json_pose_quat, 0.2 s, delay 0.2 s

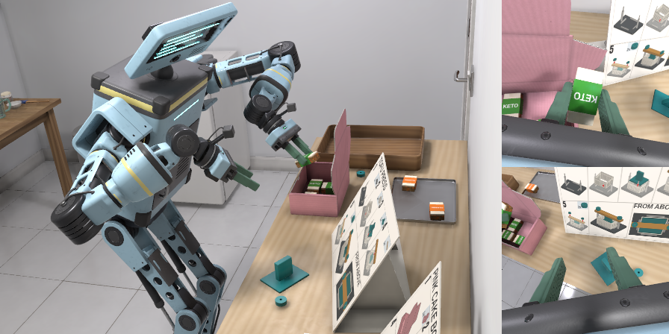R 473 -310 291, 60 42 -68, 57 -82 0, 58. L 520 14 205, 74 -17 -65, -22 -97 0, 36. Base. Camera 1021 -1538 974, -36 82 -43, 93 35 -11
{"right": {"position": [0.473, -0.310, 0.291], "rotation": [0.120, -0.874, -0.276, -0.382], "gripper": 0.058}, "left": {"position": [0.520, 0.014, 0.205], "rotation": [0.047, 0.902, -0.102, 0.418], "gripper": 0.036}, "base": [0.000, 0.000, 0.000]}

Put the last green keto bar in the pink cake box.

{"right": {"position": [0.472, -0.310, 0.291], "rotation": [0.120, -0.873, -0.276, -0.383]}, "left": {"position": [0.519, 0.014, 0.205], "gripper": 0.035}, "base": [-0.006, -0.030, 0.107]}
